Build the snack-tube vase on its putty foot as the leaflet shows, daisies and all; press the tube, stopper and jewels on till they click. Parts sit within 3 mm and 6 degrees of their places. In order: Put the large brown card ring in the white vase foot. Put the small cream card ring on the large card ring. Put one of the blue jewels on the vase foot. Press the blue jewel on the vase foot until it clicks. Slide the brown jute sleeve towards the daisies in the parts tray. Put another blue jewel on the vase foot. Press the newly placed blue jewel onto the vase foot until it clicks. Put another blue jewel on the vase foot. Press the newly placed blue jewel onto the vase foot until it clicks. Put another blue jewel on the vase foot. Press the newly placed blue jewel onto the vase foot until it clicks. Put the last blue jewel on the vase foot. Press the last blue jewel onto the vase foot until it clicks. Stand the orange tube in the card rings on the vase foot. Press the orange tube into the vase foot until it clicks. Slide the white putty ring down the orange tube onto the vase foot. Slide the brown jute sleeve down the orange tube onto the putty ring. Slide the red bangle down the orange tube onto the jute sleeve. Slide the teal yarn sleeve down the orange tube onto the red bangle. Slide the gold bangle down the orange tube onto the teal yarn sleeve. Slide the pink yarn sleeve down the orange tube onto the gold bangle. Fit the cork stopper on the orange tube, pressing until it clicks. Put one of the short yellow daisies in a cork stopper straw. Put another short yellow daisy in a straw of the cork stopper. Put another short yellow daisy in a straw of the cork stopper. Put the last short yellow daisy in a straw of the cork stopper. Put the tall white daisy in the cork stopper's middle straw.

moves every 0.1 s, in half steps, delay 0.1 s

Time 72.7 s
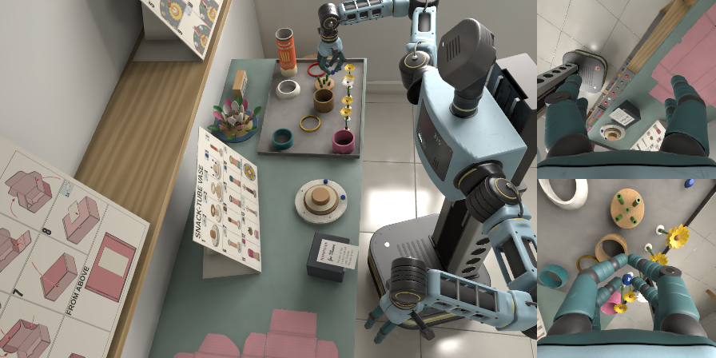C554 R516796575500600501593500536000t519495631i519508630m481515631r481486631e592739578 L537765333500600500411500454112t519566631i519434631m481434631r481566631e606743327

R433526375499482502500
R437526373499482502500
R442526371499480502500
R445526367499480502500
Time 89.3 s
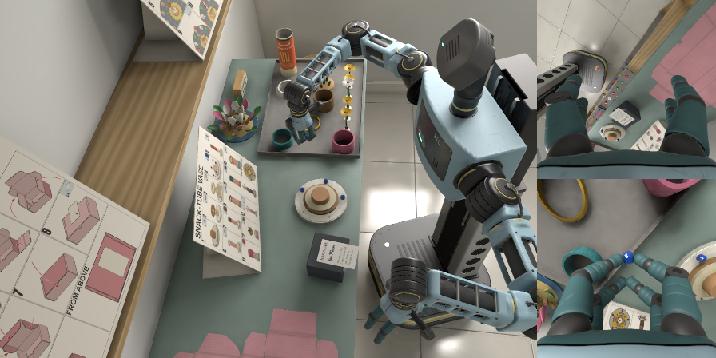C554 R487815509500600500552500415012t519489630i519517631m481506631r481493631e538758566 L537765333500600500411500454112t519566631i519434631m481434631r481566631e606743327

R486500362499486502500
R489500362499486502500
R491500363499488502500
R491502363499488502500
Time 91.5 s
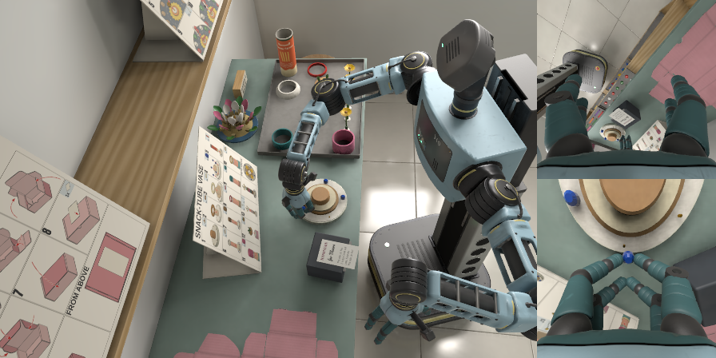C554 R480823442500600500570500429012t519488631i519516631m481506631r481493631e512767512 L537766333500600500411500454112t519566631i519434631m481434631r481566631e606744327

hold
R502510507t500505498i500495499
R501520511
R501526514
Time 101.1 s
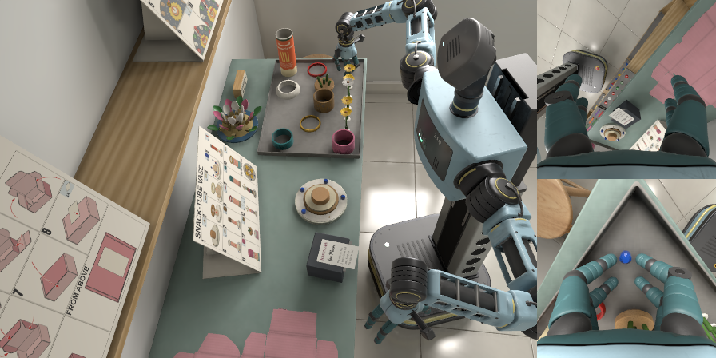C554 R536835617500600500556500417024t519480631i519520631m481520631r481480631e592745578 L538765333500600500411500454112t519566631i519434631m481434631r481566631e606743327

Rt500505500i500495500m500495500r500504500
hold
Rt500505500r500504500
Rt500505500i500495500m500495500r500504500
Rt500505500i500495500m500495500r500504500
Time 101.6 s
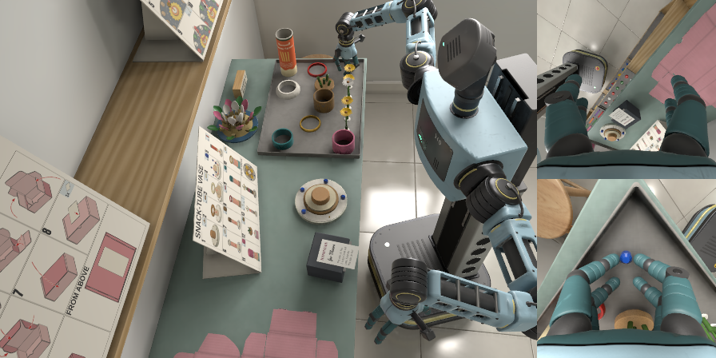C554 R536835617500600500556500417016t519484631i519516631m481517631r481483631e591745578 L538766333500600500411500454112t519566631i519434631m481434631r481566631e606743327

Rt500506500i500495500m500495500r500504500
Rt500501500i500500499m500494500r500504501
Rt500500499i500500499m500495500r500504500
Rm500494500r500505500
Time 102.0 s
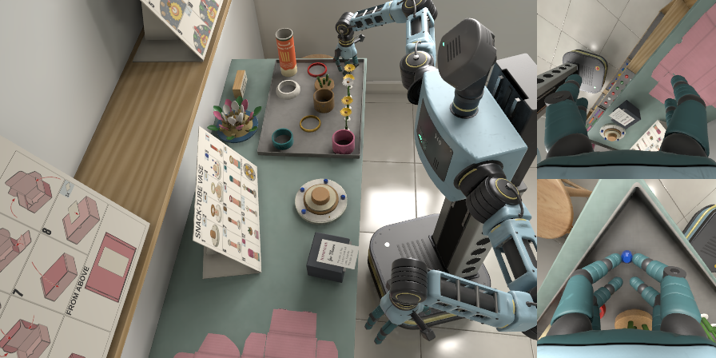C554 R536835617500600500556500417013t519486632i519515632m481511631r481487631e591745578 L538766333500600500411500454112t519566631i519434631m481434631r481566631e606743327

Rm500495500r500506500
hold
Rr500505500
Rt500503499i500495499m500495498r500504498
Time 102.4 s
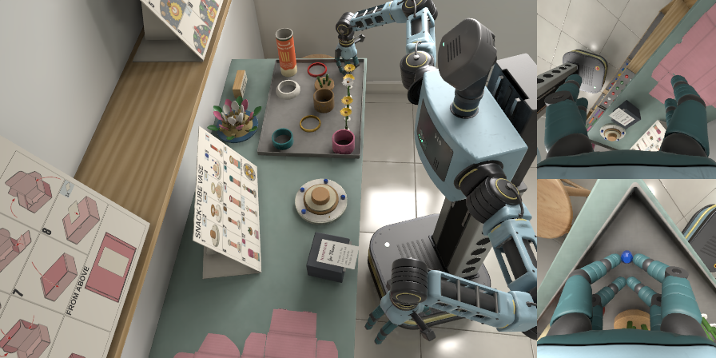C554 R536835617500600500557500418014t519486631i519516631m481507632r481493631e592745578 L538766333500600500411500454112t519566631i519434631m481434631r481566631e606743327

Rt500504499i500494498m500494497r500504497
Rt500505499i500493498m500493497r500505497
Ri500494498
hold
R500502500t500503499
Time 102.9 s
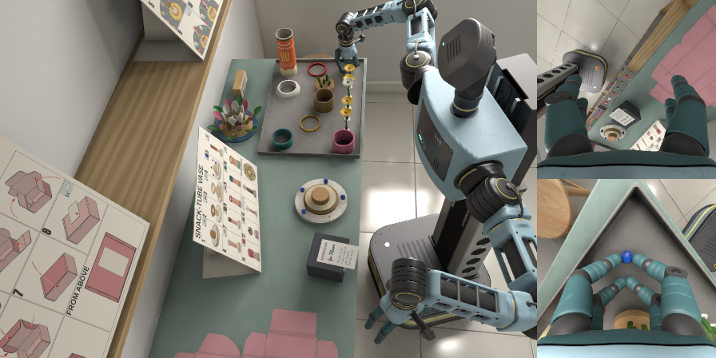C554 R536835617500600500556500417012t519487631i519515631m481506631r481493631e591745578 L538765333500600500411500454112t519566631i519434631m481434631r481566631e606743327

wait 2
R500476500
R500444500
R502406501i500495498m500495498r500504498e531482492
R503380500i500494498e536478489
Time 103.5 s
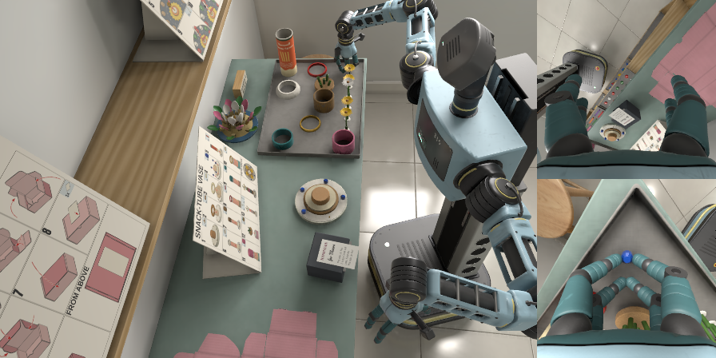C554 R535832617500600500556500417012t519487631i519515631m481506631r481493631e593744578 L537765334500600500411500454112t519566631i519434631m481434631r481566631e606743327

R501364496m500494498e534474487
R498362487498498499500r500505498e525474490
R485376466498492499500e518478491
R473398440498486499500
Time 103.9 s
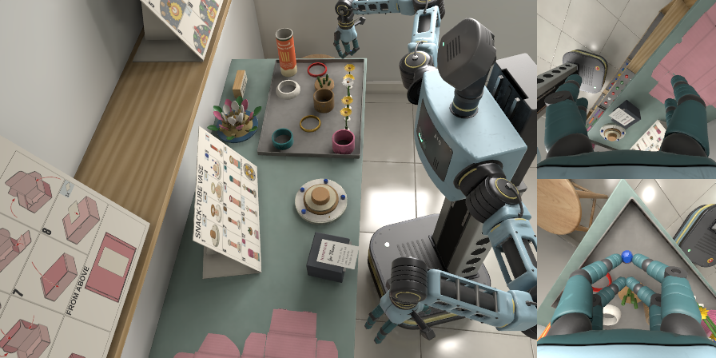C554 R535811616499600500557501418012t519487631i519515631m481505631r481493631e598740576 L538765333500600500411500454112t519566631i519434631m481434631r481566631e606744327

R456428413498480499500
R447454392498476499500
R441480378498474499500
R437496373500474500500e471506509
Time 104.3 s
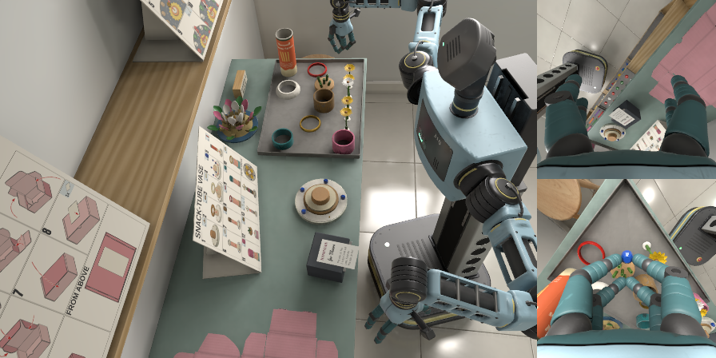C554 R529797604500600500564500424012t519487631i519515631m481505631r481493631e599737575 L538765333500600500411500454112t519566631i519434631m481434631r481566631e606744327

R436508372500472500500
R436514372497472500500
R437516370497472500500
R439516369497472500500
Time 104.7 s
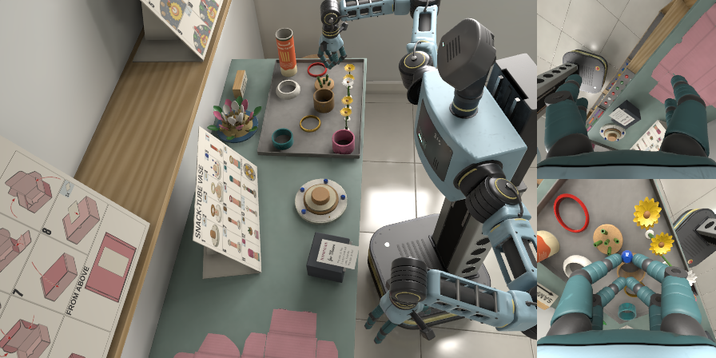C554 R518798583500600501576500434012t519487631i519515631m481505631r481493631e594738577 L537765333500600500411500454112t519566631i519434631m481434631r481566631e606744327

R443516370499472502500
R446516370499472502500
R451516366499472502500
R457516366497470500500
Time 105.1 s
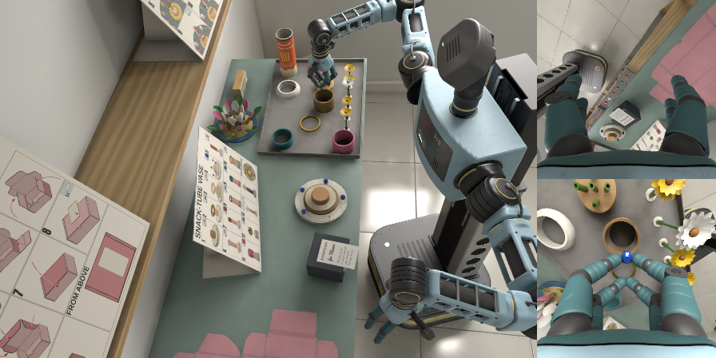C554 R508801561500600501585500447012t519487631i519515631m481505631r481493631e582740579 L537765333500600500411500454112t519566631i519434631m481434631r481566631e606744327

R464516364497470500500
R468516362499470502500
R473518362499472502500
R479516361499472502500
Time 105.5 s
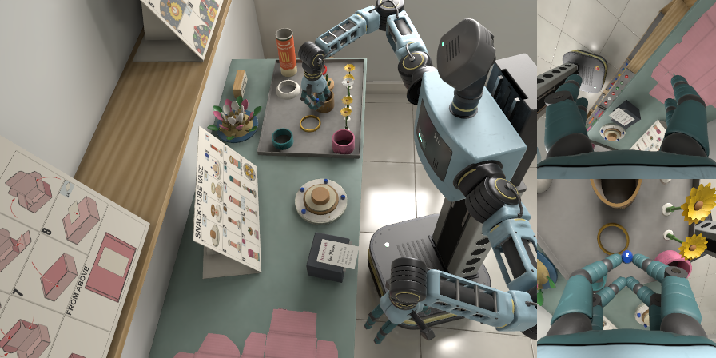C554 R500803539501600501593500463012t519487631i519515631m481505631r481493631e565745578 L537765333500600500411500454112t519566631i519434631m481434631r481566631e606744327

R486516359499472502500
R492516359499472502500e394540449
R497516358499472502500e396534440
R503516358497470500500e398530429
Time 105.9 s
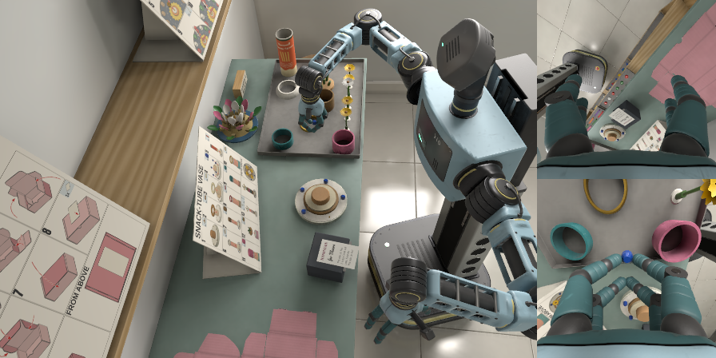C554 R497807515500600501598500479012t519487631i519515631m481505631r481493631e547753572 L537765333500600500411500454112t519566631i519434631m481434631r481566631e606744327

R509516360497470500500
R514516360497472500500
R519516361499472502500
R522516361499472502500
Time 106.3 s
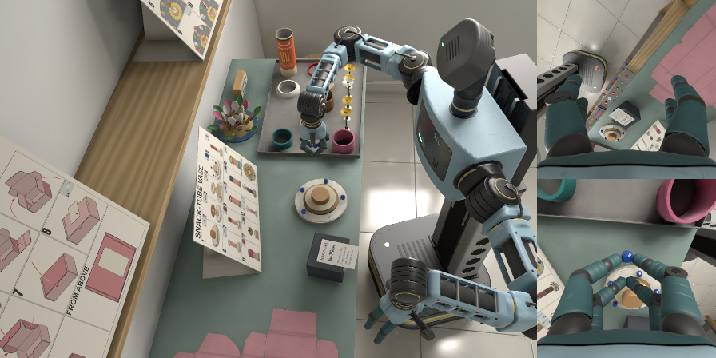C554 R498809491500600500600500495012t519487631i519515631m481505631r481493631e531758560 L537766333500600500411500454112t519566631i519434631m481434631r481566631e606744327

R523516362499472502500
R525516363497474500500
R526518362497474500500
R525522363497472500500
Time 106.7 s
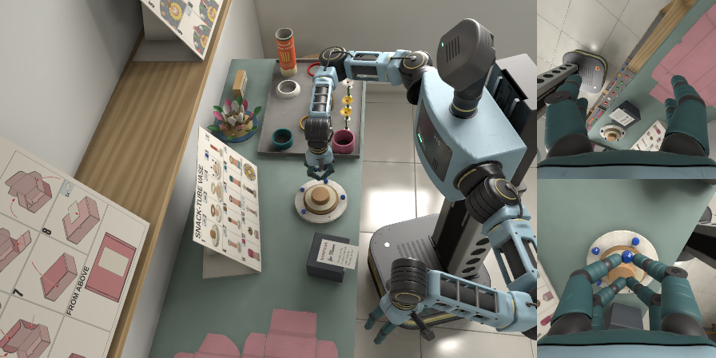C554 R502813465500600501599499513012t519487631i519515631m481505631r481493631e516764536 L537766333500600500411500454112t519566631i519434631m481434631r481566631e606744327

R523528365499472502500
R522536372499474502500
R519546398499480502500
R513550429497486500500
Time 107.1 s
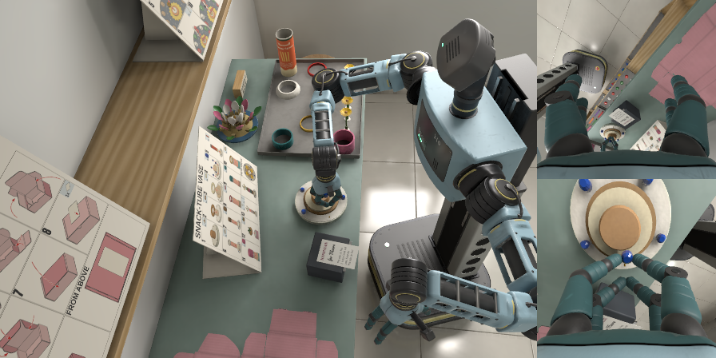C554 R505817444501600501596499527012t519487631i519515631m481505631r481493631e512766520 L537766333500600500411500454112t519566631i519434631m481434631r481566631e606744327

R508538462
hold
hold
R500500503499500502500
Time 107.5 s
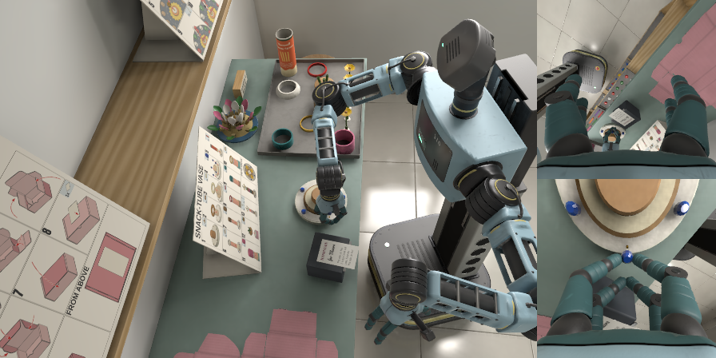C554 R507823435501600501594499533012t519487631i519515631m481505631r481493631e513769511 L537766333500600500411500454112t519566631i519434631m481434631r481566631e606744327

hold
hold
R500510506
R499520507
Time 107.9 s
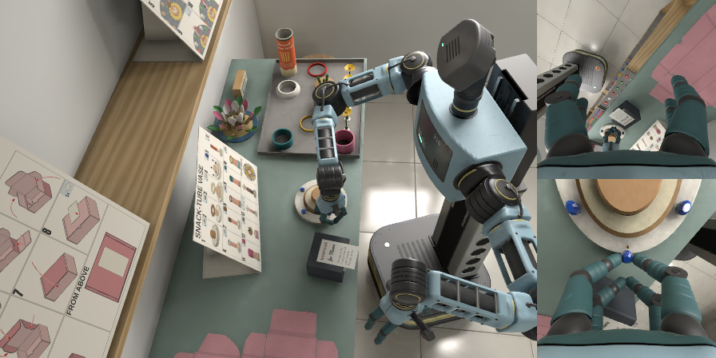C554 R506824435500600500594500533012t519487631i519515631m481505631r481493631e513769511 L537766333500600500411500454112t519566631i519434631m481434631r481566631e606744327

R501526508
R502526507
R500522506
R502518504
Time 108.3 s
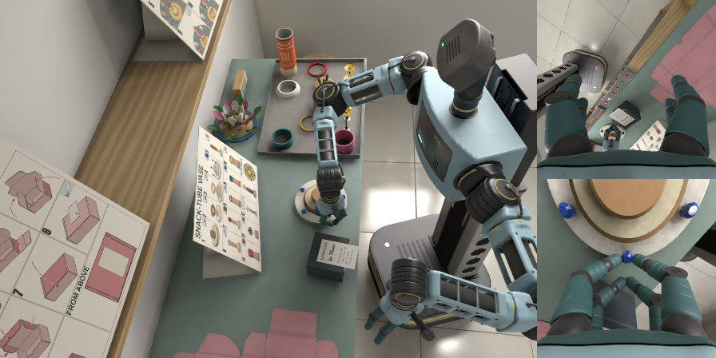C554 R506828436500600500594500533012t519487631i519515631m481505631r481493631e513771512 L537766333500600500411500454112t519566631i519434631m481434631r481566631e606744327

R502516501
R502514501
R502510501
hold
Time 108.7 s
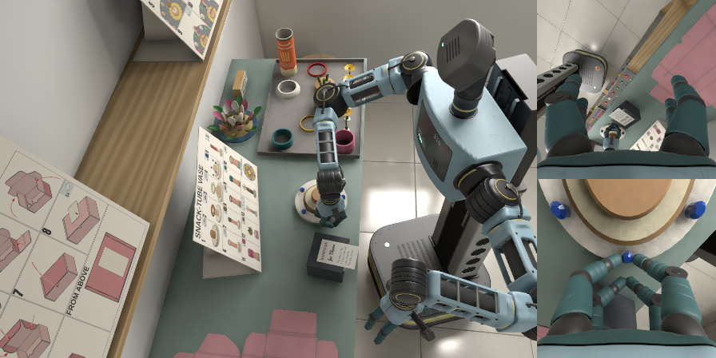C554 R506831436500600500594500533012t519487631i519515631m481505631r481493631e514772512 L537766333500600500411500454112t519566631i519434631m481434631r481566631e606744327

Ri500495499m500496498r500504498
hold
hold
Rt500501499i500497499m500498499r500502499
Rt500499500i500500499m500500501r500501500
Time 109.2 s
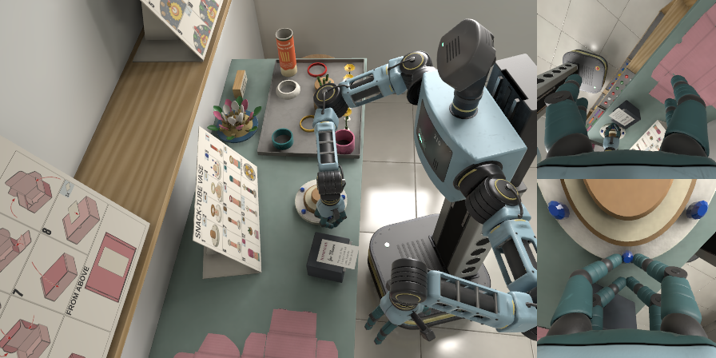C554 R506831436500600500594500533014t519486631i519516631m481506632r481492631e514772512 L537766333500600500411500454112t519566631i519434631m481434631r481566631e606744327

Rt500498500i500502500m500502500r500498500
Rt500496500i500504500m500504500r500496500
Rt500495500i500506500m500511499r500491500
Rt500497500i500505500
Rt500499500i500499500
Rr500497500
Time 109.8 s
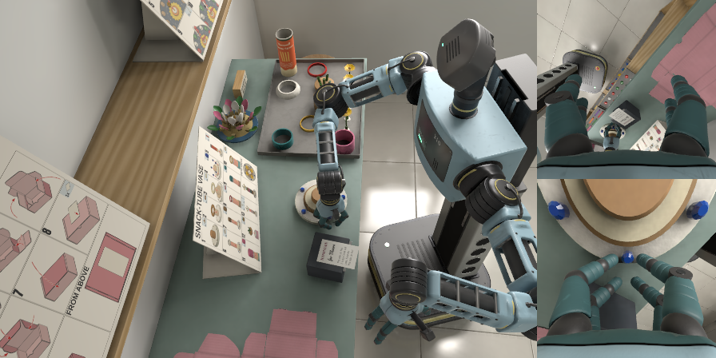C554 R506831436500600500594500533023t519482631i519521631m481515631r481485631e514772512 L537766333500600500411500454112t519566631i519434631m481434631r481566631e606744327

R502492504
R503478505
R503474505t500505500i500495500m500496500r500505500
R502480504i500495500
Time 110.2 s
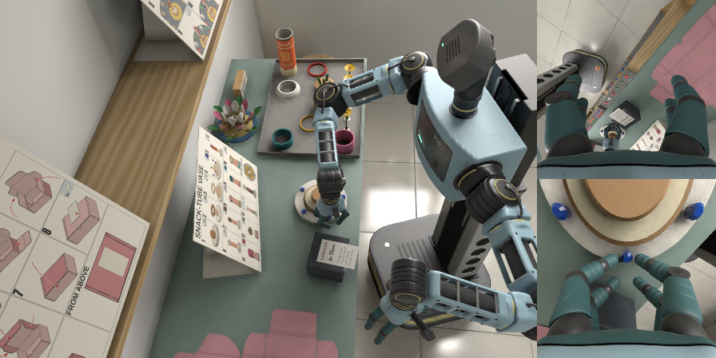C554 R506829436500600500594500533019t519483631i519517631m481517631r481483631e513771513 L537766333500600500411500454112t519566631i519434631m481434631r481566631e606744327

Ri500495500m500496500
Rt500505500i500495500m500496500r500505500
Rt500505500i500495500m500496500r500505500
Ri500495500m500496500r500505500
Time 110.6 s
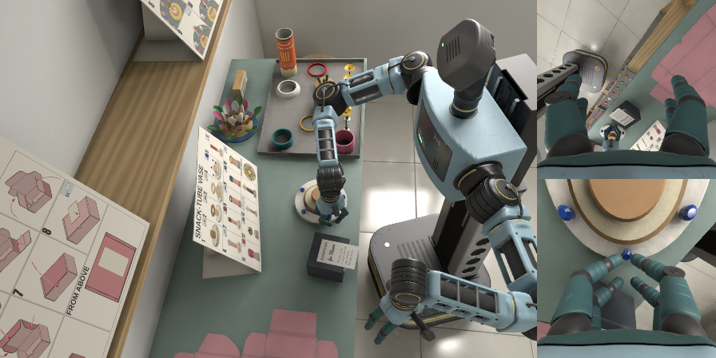C554 R506828436500600500594500533008t519488631i519512631m481513631r481489631e513771513 L537766333500600500411500454112t519566631i519434631m481434631r481566631e606744327

Rt500505500i500495500m500495500r500505500
Rt500505500i500495500m500496500r500505500
R502502501i500495500m500495500
R502508501t500501499i500498499m500499499r500502499
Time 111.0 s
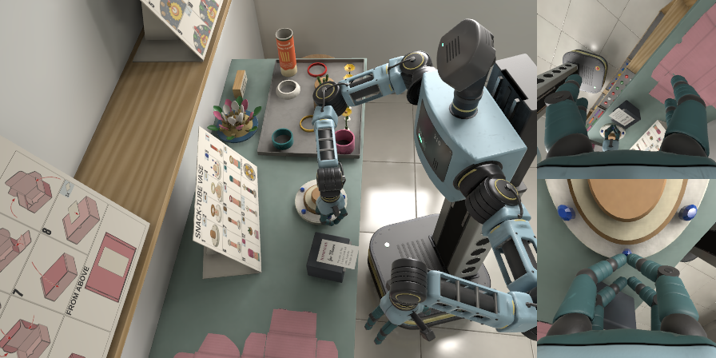C554 R506828436500600500594500533000t519494631i519507631m481508631r481494631e513771513 L537766333500600500411500454112t519566631i519434631m481434631r481566631e606744327

R502516501t500504498i500493497m500494497r500506497
R503518503
R502520504t500514493i500478488m500479489r500521488
Rt500510496i500485493m500485494r500515493
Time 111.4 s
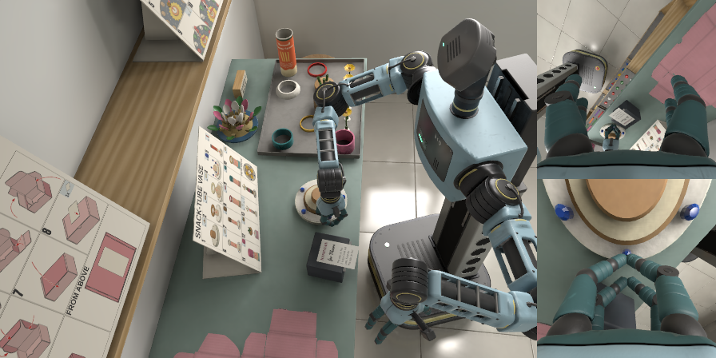C554 R507829436500600500594500533000t519494631i519506631m481507630r481495631e513771512 L538765333500600500411500454112t519566631i519434631m481434631r481566631e606743327

R500516503t500506498i500491497m500492497r500508497
hold
hold
R499488507
R497460516497502500500
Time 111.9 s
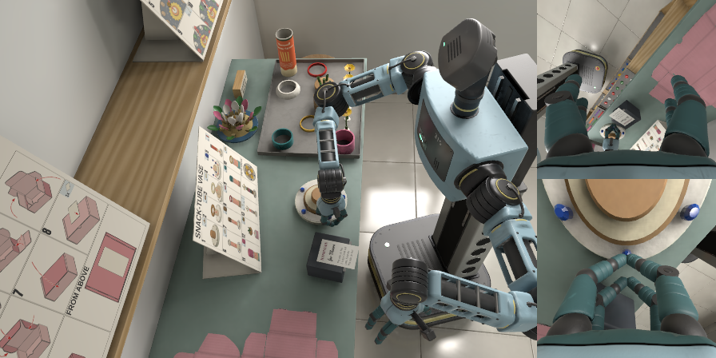C554 R507829436500600501594500533000t519494631i519506631m481507631r481495631e513771512 L538766333500600500411500454112t519566631i519434631m481434631r481566631e606743327

R492428538497506500500t500495501i500502500m500503500r500497500
R488406561497512500500t500475502i500523502m500523502r500476502
R482404582500516500500t500466501i500537500m500536500r500462500
R478412597501518498500t500467499i500535499m500534500r500464499
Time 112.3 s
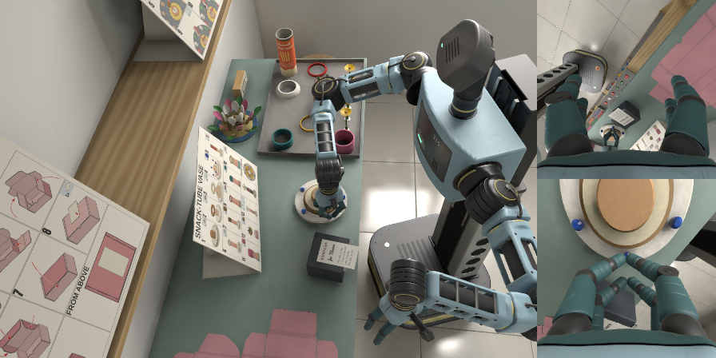C554 R505820441499600500595501530006t519488632i519510632m481511631r481491632e512768518 L537766333500600500411500454112t519566631i519434631m481434631r481566631e606744327

R473422606501520498500i500523498r500477498
R473430611501520498500
R472436616501522498500m500504499
R473438619501522498500
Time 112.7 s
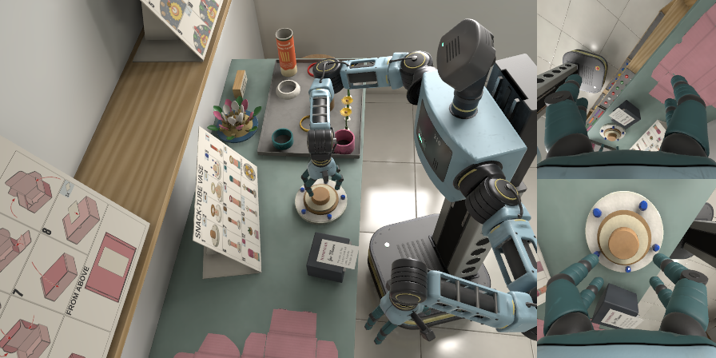C554 R501806457499600499598501519072t519455631i519543631m481543632r481457631e514762532 L537766333500600500411500454112t519566631i519434631m481434631r481566631e606744327

R471440620501524498500
R471440620501524498500e543462582
R471442620503522500500
R471442620503522500500
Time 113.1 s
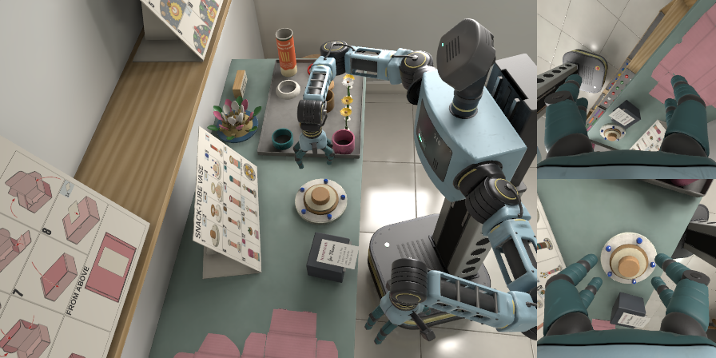C554 R495795479500600499600500504074t519455631i519545631m481545631r481455631e523755551 L537766333500600500411500454112t519566631i519434631m481434631r481566631e606744327

R473442619501522498500
R472442616501522498500
R477450601500520500500
R482460582502516501500
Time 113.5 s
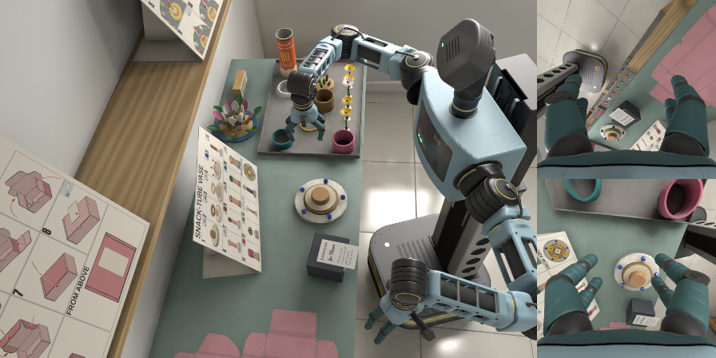C554 R491787496500600499600500493074t519455631i519545631m481545631r481455631e529751559 L537765333500600500411500454112t519566631i519434631m481434631r481566631e606744327

R490474552
hold
hold
R500498503
